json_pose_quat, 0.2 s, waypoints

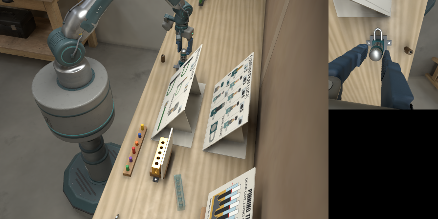R 604 -71 127, 0 0 -100, -35 94 0, 39. Base. Camera -266 -1049 1200, 39 51 -77, 78 -62 -1
{"arm": {"position": [0.604, -0.071, 0.127], "rotation": [0.002, 0.178, -0.984, -0.001], "gripper": 0.039}, "base": [0.000, 0.000, 0.000]}

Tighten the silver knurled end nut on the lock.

{"arm": {"position": [0.597, -0.076, 0.127], "rotation": [0.002, 0.399, -0.917, -0.001]}}
